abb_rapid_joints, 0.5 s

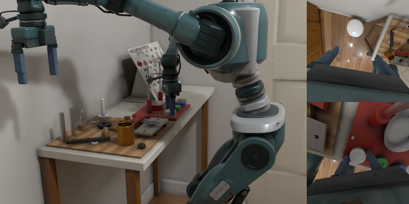R joints 89 38 -118 133 -111 70 -116, 282 -127 36, 1 0 -100, 57 -82 0, 53. L joints 114 -5 94 82 66 91 103, 421 509 301, 0 0 -100, 0 -100 0, 110. Torso joints 352. Base. Camera -170 1225 455, 35 -90 -26, -93 -36 -3
T_ROB_R: MoveAbsJ [89.2,38.1,-118.4,132.8,-111.3,69.6,-115.9], vmax, fine, tool0;
T_ROB_R: g_MoveTo 52.6;
T_ROB_L: MoveAbsJ [114.3,-5.1,94.3,82.3,65.8,91.2,103.3], vmax, fine, tool0;
T_ROB_L: g_MoveTo 110.0;
Set_torso [352.5];
Set_base [0.0,0.0,0.0];

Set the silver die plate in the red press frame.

T_ROB_R: MoveAbsJ [90.3,38.4,-117.5,133.6,-109.8,70.3,-116.0], vmax, fine, tool0;
T_ROB_R: g_MoveTo 59.3;
